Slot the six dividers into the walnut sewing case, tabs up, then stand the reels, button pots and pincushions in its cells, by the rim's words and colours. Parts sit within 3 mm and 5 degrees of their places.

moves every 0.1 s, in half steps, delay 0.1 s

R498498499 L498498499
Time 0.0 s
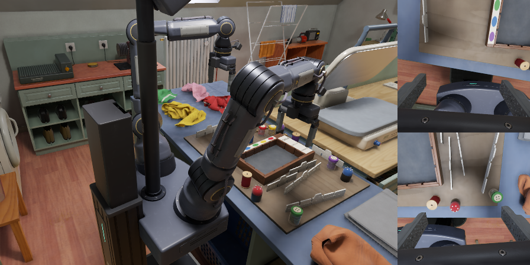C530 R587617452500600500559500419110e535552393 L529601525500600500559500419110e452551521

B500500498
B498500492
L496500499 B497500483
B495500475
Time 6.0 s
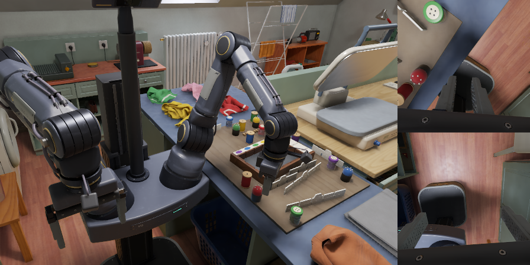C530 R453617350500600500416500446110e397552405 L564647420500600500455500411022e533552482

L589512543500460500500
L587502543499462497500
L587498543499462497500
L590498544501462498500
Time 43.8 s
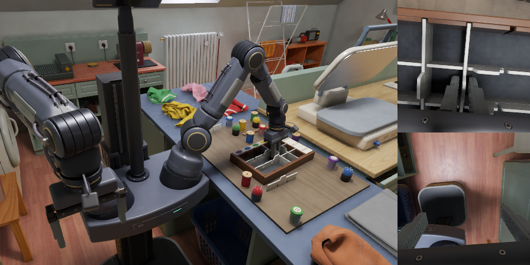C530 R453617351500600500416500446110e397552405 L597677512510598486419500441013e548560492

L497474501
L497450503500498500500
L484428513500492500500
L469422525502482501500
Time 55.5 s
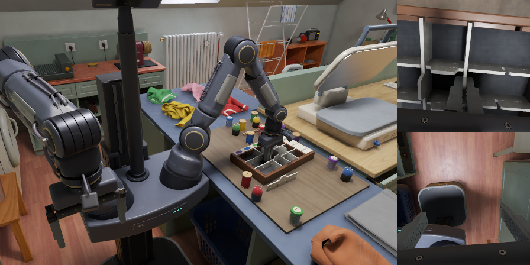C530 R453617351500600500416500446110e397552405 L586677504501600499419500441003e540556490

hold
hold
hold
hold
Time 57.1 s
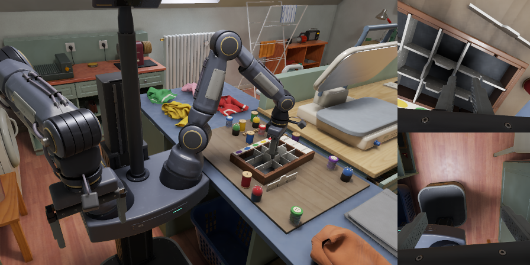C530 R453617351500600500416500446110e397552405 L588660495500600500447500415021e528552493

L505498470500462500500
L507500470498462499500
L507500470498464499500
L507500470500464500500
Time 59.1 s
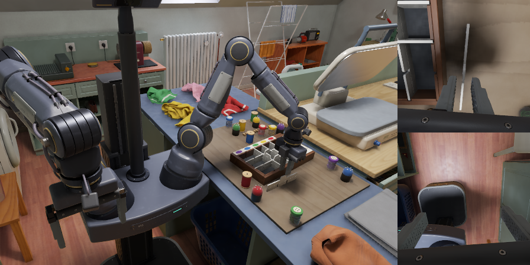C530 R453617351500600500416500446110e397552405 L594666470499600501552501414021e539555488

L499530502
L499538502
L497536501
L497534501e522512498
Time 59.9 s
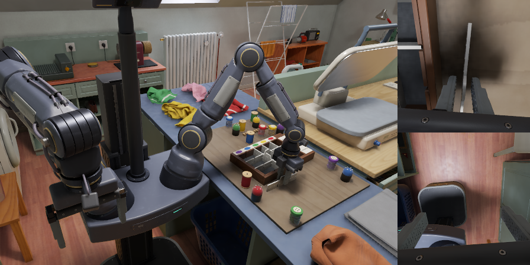C530 R453617351500600500416500446110e397553405 L594678470500600500552501414021e547559485

L497500501500500500500
hold
L498500499500500500478
hold
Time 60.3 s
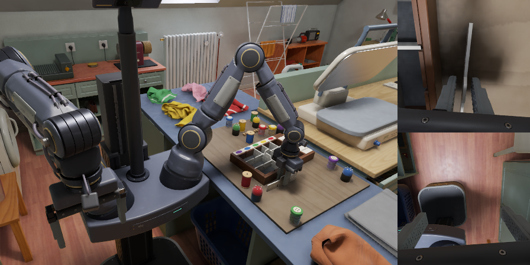C530 R453617351500600500416500446110e397553405 L594679470500600500552500415021e547559485

hold
L499498502
hold
hold
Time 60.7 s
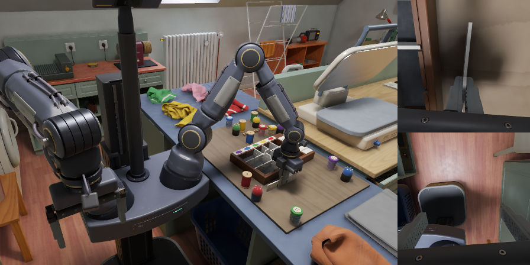C530 R453617351500600500416500446110e397553405 L594679470500600500552500415003e547559485

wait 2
L497474501500502500500
L497446503500504500500
L491430512500516500500
L484430520501528498500
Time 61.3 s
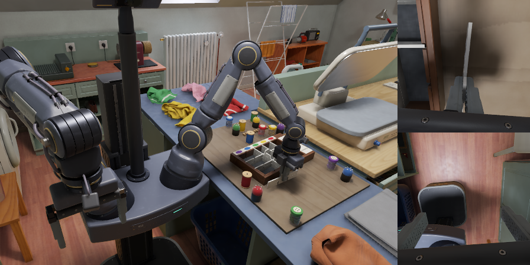C530 R453617350500600500416500446110e397553405 L594673470500600500551500414003e543557486

L483452524501534498500
L483474524501538498500
L482490525500538500500
L480496525500538500500
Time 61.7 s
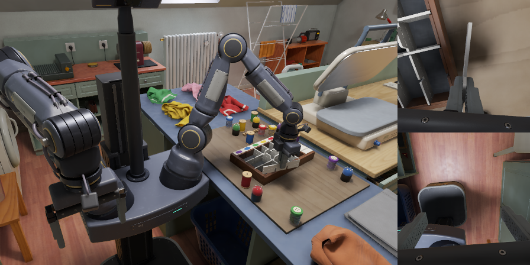C530 R453617351500600500416500446110e397553405 L591663475502600500528500404003e533553491

L480500525501540498500
L482500525501538498500
L482498525501538498500
L483498524501538498500
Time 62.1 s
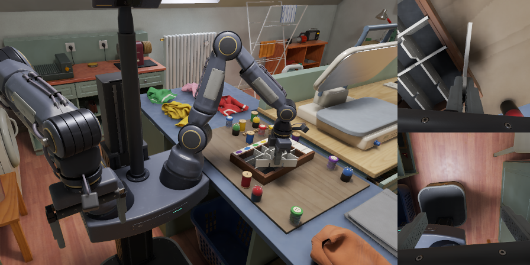C530 R453617351500600500416500446110e397553405 L587662480502600500500500400003e528552493

L482500525501538498500
L482500525501538498500
L483498524500538500500
L483498524498538499500
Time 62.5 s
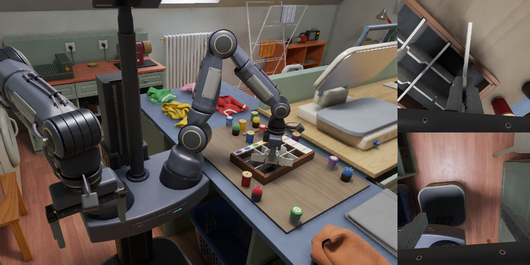C530 R453617351500600500416500446110e397553405 L584662485504600499471501404003e524551494

L482500525499538497500
L482500525501538498500
L483500524500538500500
L484500522498536499500
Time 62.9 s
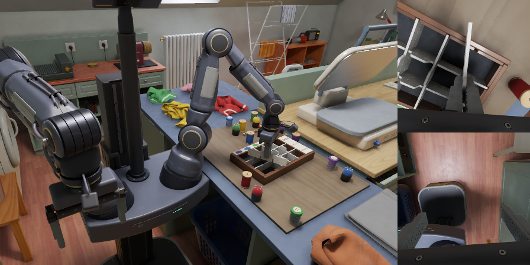C530 R453617351500600500416500446110e397553405 L580662490504600498445500417003e520551495

L484500522498534499500
L487502519501530498500
L490506516501524498500
L491508512500516500500
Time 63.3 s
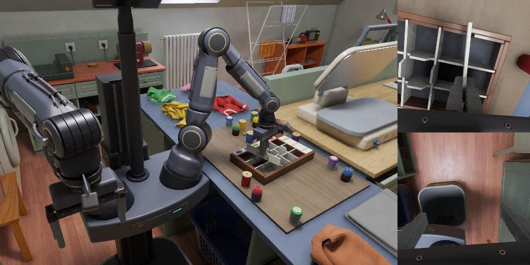C530 R453617351500600500416500446110e397553405 L577663495504600496425500433003e518550496

L495510509500510500500
L496510505500506500500
L497506501
hold
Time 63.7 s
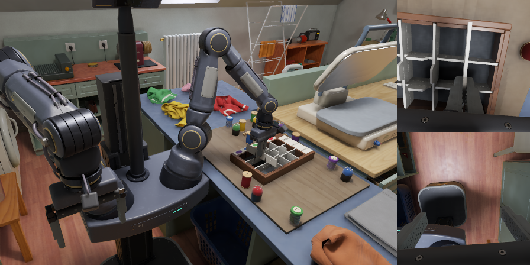C530 R453617351500600500416500446110e397553405 L576665496504600495420500440003e519551496

hold
hold
L499506502
L499512502
L497512501
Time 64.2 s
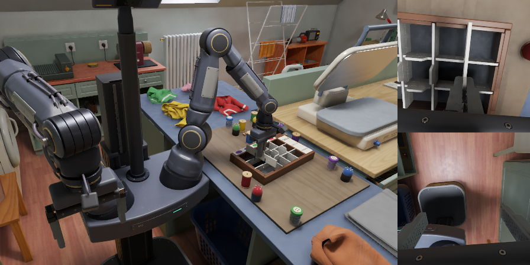C530 R453617351500600500416500446110e397553405 L576666496504600495420500441003e520551495

L497510501
L497506503
L496504505
L496504505502500501500
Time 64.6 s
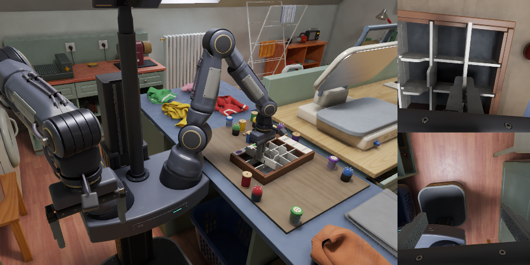C530 R453617351500600500416500446110e397553405 L575668497504600495420500440003e522551495

L497504501503500503500
L497504501503500503500
L497506501503500503500
L500510500505500504500
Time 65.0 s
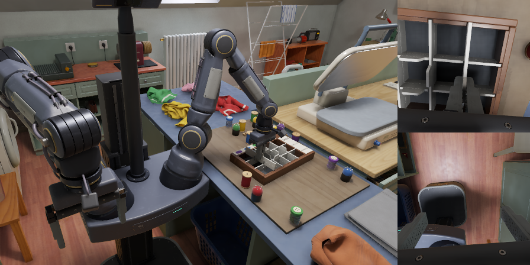C530 R453617350500600500416500446110e397553405 L575669497502600497420500441003e523551494

L500514500
L500518500
L497522501500500500500
L497522501
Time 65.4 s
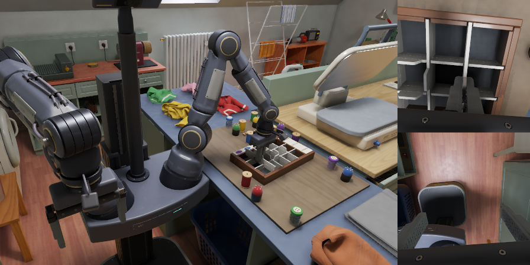C530 R453617351500600500416500446110e397553405 L575672497500600499420500440003e527552493

L500520500
L500514500
L499508502
L497504501
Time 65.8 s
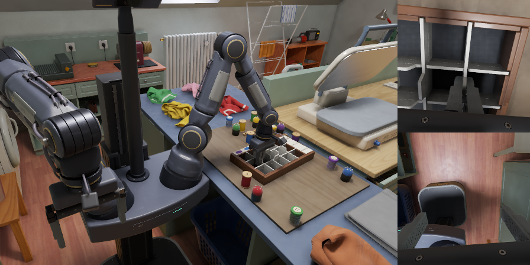C530 R453617351500600500416500446110e397553405 L575677497500600500420500441003e532553491

hold
hold
L498504499500500500510
hold
hold
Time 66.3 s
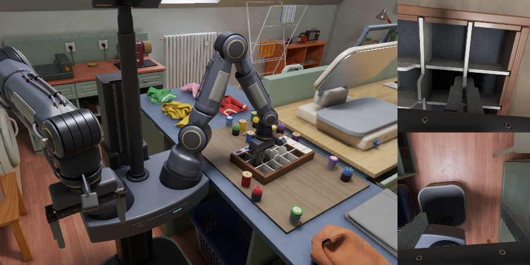C530 R453617351500600500416500446110e397552405 L575677497500600500419500441003e532553491

hold
L499502502
L499498502
hold
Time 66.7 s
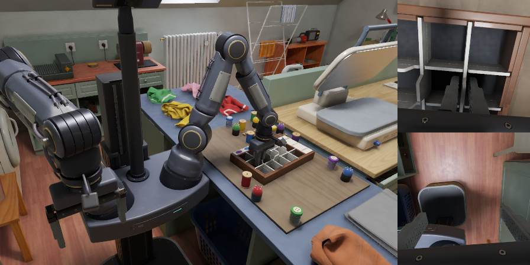C530 R453617351500600500416500446110e397553405 L575677497500600500419500441013e533553491

hold
L500476500
L498452499
L490428488500498500500
L481422472500492500500
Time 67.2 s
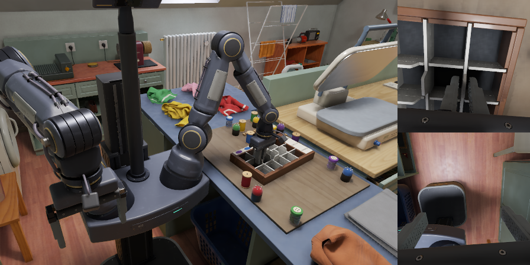C530 R453617351500600500416500446110e397553405 L575672496500600500420500441013e527552493

L464444446500486500500
L451470424500480500540
L446490416499478502500
L446500416499478502500
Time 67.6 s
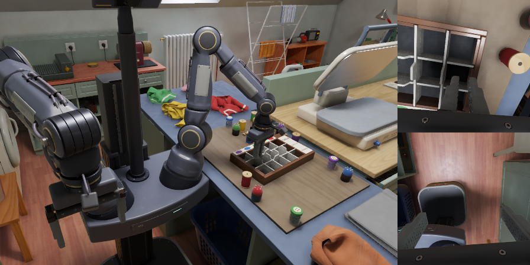C530 R453617351500600500416500446110e397553405 L569660485501600500426501433013e510551499

L452508427499482502500
L463512444500486500500
L477516464498490499500
L486516480
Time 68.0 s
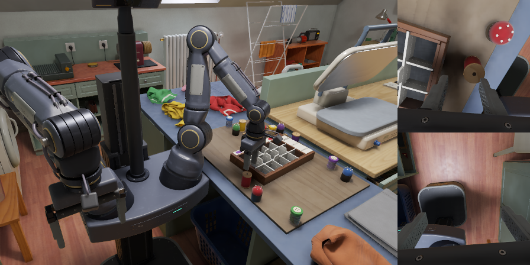C530 R453617351500600500416500446110e397553405 L559661470501600501436501424053e508551500

L494510493
L498502499499500502500
hold
hold
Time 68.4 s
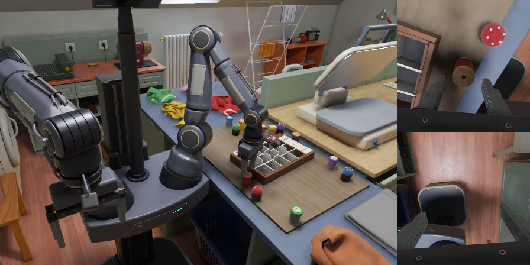C530 R453617351500600500416500446110e397553405 L557663467500600500437500422053e511551500

L499518502
L499534502
L500540500
L500536500
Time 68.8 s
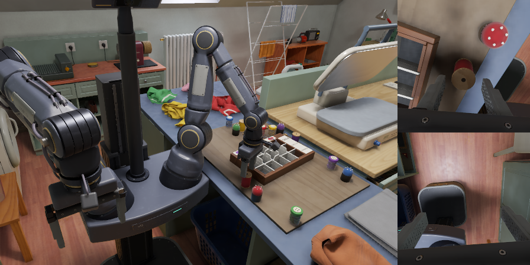C530 R453617351500600500416500446110e397553405 L557667467500600500437500422053e514551498

L499526502
L499514502
L500506500
hold
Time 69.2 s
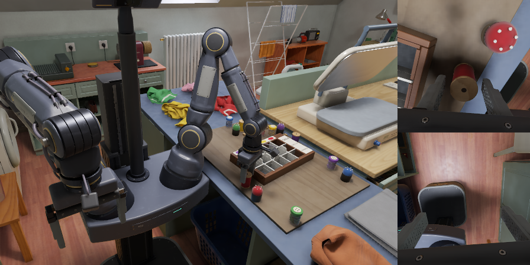C530 R453617351500600500416500446110e397553405 L557673467500600500437500422053e521551495

hold
L499498502500500500477
hold
hold
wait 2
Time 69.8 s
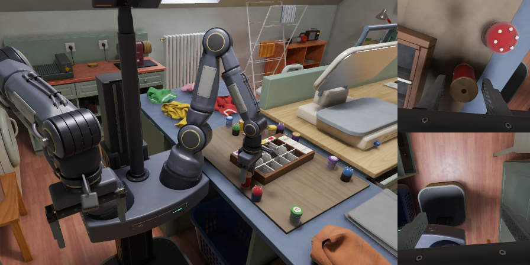C530 R453617351500600500416500446110e397553405 L557673467500600500437500422052e522551495

hold
hold
L497500501500500500493
L497500501500500500504
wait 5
L501478503
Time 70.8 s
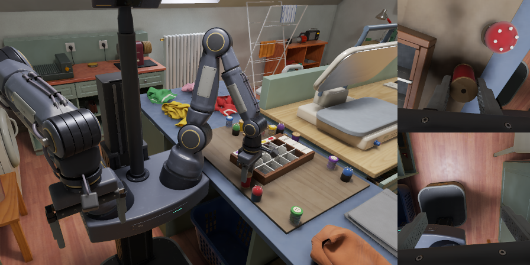C530 R453617351500600500416500446110e397553405 L557673467500600500437500422037e521551495

L505454504500498500500
L519434513498492499500
L533426525500488500500e445496512
L555436542500482500500
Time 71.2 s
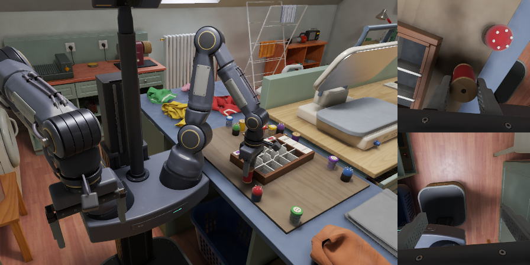C530 R453617351500600500416500446110e397553405 L559665469500600500439500420037e513551499

L571456552500476500500
L579476559500472500500
L582488562501470498500
L582496560501470498500
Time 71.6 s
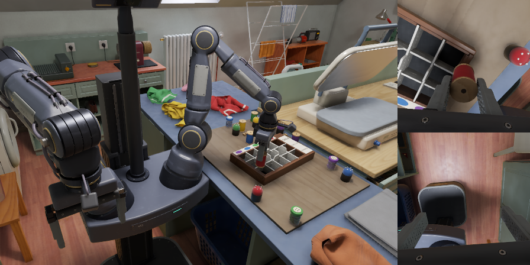C530 R453617351500600500416500446110e397552405 L573654479500600500454499411037e512550497

L582500560502470501500
L584500561502470501500
L582500560501472498500
L580500559501472498500
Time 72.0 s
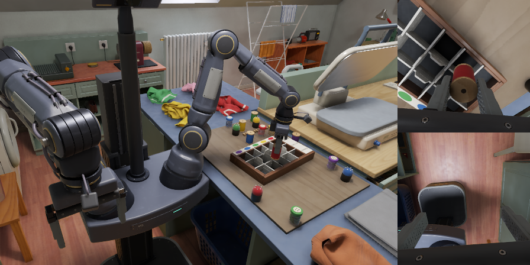C530 R453617351500600500416500446110e397552405 L592654492499600500475500403037e527552493

L580500561501470498500
L579500559501472498500
L572502554500474500500
L560504546500478500500
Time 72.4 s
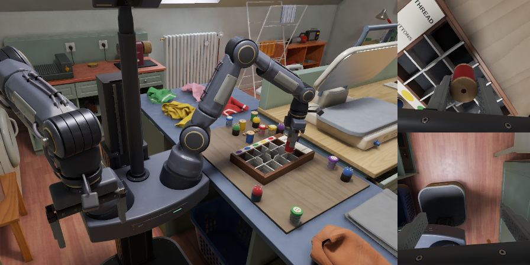C530 R453617351500600500416500446110e397552405 L610654505500600500496500400037e543557490

L546506536501482498500
L528506523501490498500
L515508512501494498500
hold
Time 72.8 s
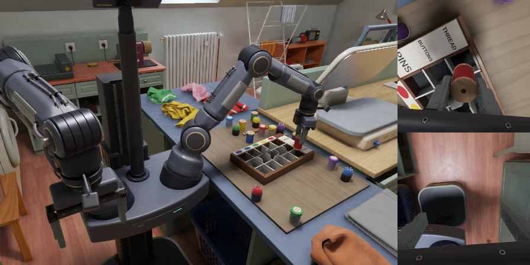C530 R453617351500600500416500446110e397552405 L621656513499600500510500400037e554564490

hold
hold
L497498501
L497502501
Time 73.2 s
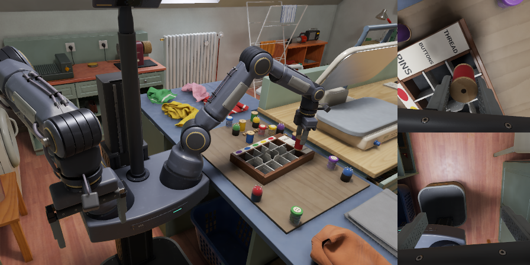C530 R453617351500600500416500446110e397552405 L621657513500600500511500401037e555564490

L497518501
L497536501
L498544499
L498546499
